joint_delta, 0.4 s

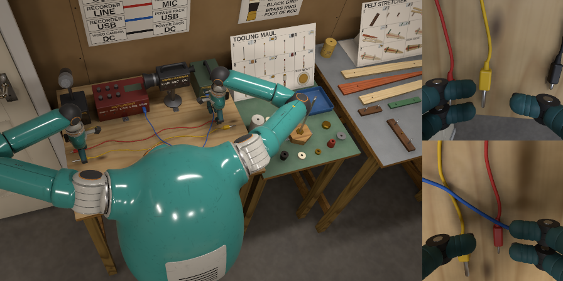R joints 57 72 -41 119 82 -95 57, 399 -277 45, -1 0 -100, 100 0 -1, 28, tips 0 -23 130, 12 22 130, -12 22 131. L joints 70 82 -59 132 87 -84 69, 352 259 57, 0 0 -100, -100 -4 -1, 29, tips 0 23 129, 12 -22 131, -12 -22 131. Torso joints 463. Base. Camera -506 159 1300, 52 -25 -82, -32 -94 8

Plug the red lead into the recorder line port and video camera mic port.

R481509499488489519476500t500500500i500500500m500501500 L502462492395487499428499i500500500m500500500
